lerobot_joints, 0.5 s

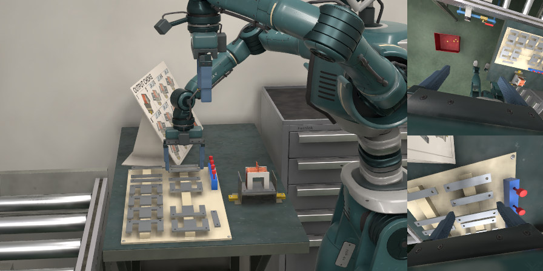R joints 89 59 -122 86 -84 55 -66, 456 -378 42, 0 6 -100, -100 0 0, 95. L joints 135 46 -110 95 -59 100 -133, 431 234 442, 0 0 -100, 0 -100 0, 110. Torso joints 480. Base. Camera 515 1585 788, -6 -95 -31, -100 6 -1
{"right_j1.pos": 88.7, "right_j2.pos": 59.0, "right_j3.pos": -122.4, "right_j4.pos": 86.2, "right_j5.pos": -84.2, "right_j6.pos": 55.0, "right_j7.pos": -65.6, "right_grip.pos": 86, "left_j1.pos": 134.5, "left_j2.pos": 45.7, "left_j3.pos": -109.9, "left_j4.pos": 95.4, "left_j5.pos": -58.8, "left_j6.pos": 100.5, "left_j7.pos": -132.8, "left_grip.pos": 100, "t1.pos": 480.0, "forward.pos": 0.0, "left.pos": 0.0, "turn_left.pos": 0.0}

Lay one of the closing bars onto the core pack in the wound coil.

{"right_j1.pos": 95.8, "right_j2.pos": 71.1, "right_j3.pos": -123.1, "right_j4.pos": 111.0, "right_j5.pos": -95.1, "right_j6.pos": 61.2, "right_j7.pos": -51.6, "right_grip.pos": 77, "left_j1.pos": 134.5, "left_j2.pos": 45.7, "left_j3.pos": -109.9, "left_j4.pos": 95.4, "left_j5.pos": -58.8, "left_j6.pos": 100.4, "left_j7.pos": -132.8, "left_grip.pos": 100, "t1.pos": 480.0, "forward.pos": -0.2, "left.pos": -0.1, "turn_left.pos": 0.0}
